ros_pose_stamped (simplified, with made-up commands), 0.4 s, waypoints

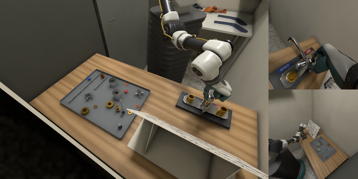R 609 -198 116, 0 1 -100, 45 89 1, 16, tips 16 25 125, 15 69 125, 6 45 69, -10 42 62, -22 41 56. Base. Camera 808 -639 589, -61 20 -76, 36 93 -4
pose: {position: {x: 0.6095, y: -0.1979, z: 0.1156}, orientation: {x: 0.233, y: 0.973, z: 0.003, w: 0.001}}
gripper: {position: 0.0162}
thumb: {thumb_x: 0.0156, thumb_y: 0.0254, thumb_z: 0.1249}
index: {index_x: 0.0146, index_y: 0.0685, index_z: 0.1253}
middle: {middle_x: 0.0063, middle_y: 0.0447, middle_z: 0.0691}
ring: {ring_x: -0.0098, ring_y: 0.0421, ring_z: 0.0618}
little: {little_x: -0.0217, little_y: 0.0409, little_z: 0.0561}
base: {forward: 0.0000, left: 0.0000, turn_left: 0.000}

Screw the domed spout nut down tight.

pose: {position: {x: 0.6091, y: -0.1978, z: 0.1162}, orientation: {x: 0.229, y: 0.973, z: -0.002, w: -0.001}}
gripper: {position: 0.0207}
thumb: {thumb_x: 0.0037, thumb_y: 0.0237, thumb_z: 0.1243}
index: {index_x: 0.0263, index_y: 0.0710, index_z: 0.1253}
middle: {middle_x: 0.0062, middle_y: 0.0447, middle_z: 0.0683}
ring: {ring_x: -0.0099, ring_y: 0.0421, ring_z: 0.0620}
little: {little_x: -0.0210, little_y: 0.0410, little_z: 0.0554}
base: {forward: 0.0000, left: -0.0001, turn_left: 0.000}
